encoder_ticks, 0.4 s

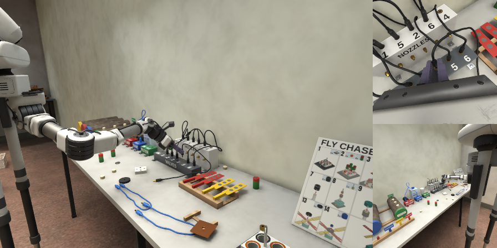R joints 60 77 -93 104 37 -62 59, 891 -78 98, 73 -8 -68, -10 -100 1, 13. Torso joints 617. Base. Camera 519 -1199 504, 33 92 -22, 94 -35 -4
2732,2922,993,3230,2467,1339,2722,13,617,0,0,2048

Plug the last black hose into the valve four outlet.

2727,2905,977,3224,2432,1342,2729,0,617,0,0,2048
